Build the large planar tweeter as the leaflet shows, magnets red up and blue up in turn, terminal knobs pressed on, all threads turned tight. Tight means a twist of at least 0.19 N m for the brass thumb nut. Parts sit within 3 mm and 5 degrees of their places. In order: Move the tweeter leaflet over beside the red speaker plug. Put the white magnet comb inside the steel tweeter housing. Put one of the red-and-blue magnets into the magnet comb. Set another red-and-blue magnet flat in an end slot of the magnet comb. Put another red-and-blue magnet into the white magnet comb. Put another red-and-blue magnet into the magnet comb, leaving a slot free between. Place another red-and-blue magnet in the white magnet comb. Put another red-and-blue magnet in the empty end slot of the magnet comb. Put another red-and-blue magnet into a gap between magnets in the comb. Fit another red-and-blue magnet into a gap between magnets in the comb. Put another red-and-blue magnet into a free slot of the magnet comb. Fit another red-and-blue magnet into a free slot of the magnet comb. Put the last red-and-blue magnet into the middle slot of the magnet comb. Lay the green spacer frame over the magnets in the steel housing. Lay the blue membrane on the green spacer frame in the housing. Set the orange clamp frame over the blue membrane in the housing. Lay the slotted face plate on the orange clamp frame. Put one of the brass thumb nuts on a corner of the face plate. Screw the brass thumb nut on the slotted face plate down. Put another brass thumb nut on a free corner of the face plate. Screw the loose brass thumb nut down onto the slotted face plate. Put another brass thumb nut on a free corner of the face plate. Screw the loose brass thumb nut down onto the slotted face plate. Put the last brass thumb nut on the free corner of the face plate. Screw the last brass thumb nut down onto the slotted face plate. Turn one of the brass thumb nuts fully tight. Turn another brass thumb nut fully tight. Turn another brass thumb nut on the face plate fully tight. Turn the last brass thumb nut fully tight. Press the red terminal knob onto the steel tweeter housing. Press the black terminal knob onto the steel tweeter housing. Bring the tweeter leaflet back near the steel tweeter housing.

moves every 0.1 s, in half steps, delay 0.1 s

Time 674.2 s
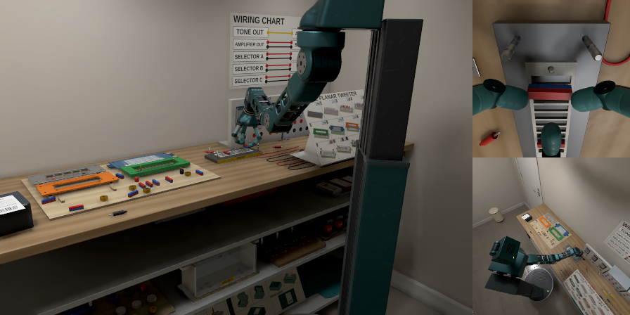C517 R513614673486598490512491401035t500468637i525515637m485509632e541570599

R500508500500496500500i491492494
R500512498500492500500i491492494
R500516496i491492494
R500516498i492492495
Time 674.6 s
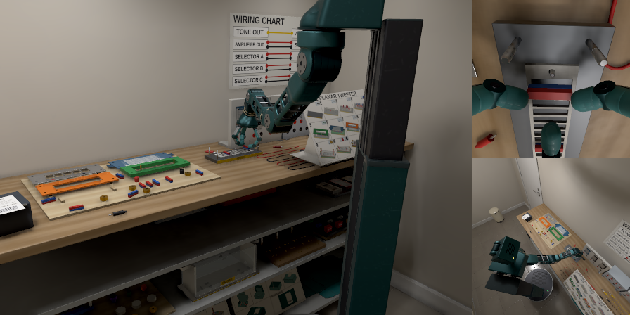C517 R513616673486598489516491402035t500468637i525515637m485509632e542570599

R500510500i492492495
Ri492492495
Ri492492495
Ri492491495
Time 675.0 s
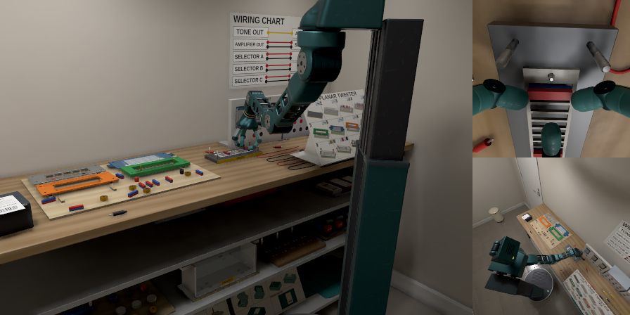C517 R513618672486598489516492402035t500468637i525515637m485509632e542570599

Ri492491495
R500504498i492491495
R500506498t500505497i494493496
R500506500498500500500t500502499i498498499
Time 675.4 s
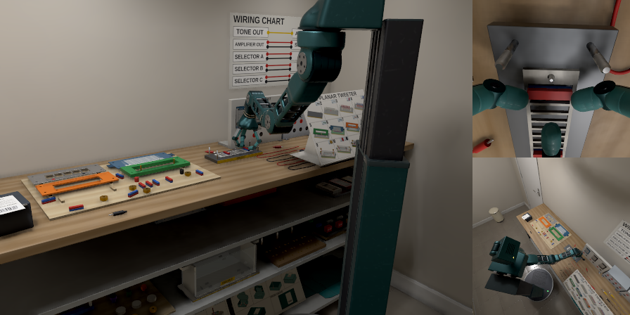C517 R513618672486599489516492402035t500468637i525515637m485509632e542571599

R498504500t500500501i501500500
Rt500499502i501501500m499501500
Rt500498503i502501500m498501500
Rt500497504i503501500m497502500
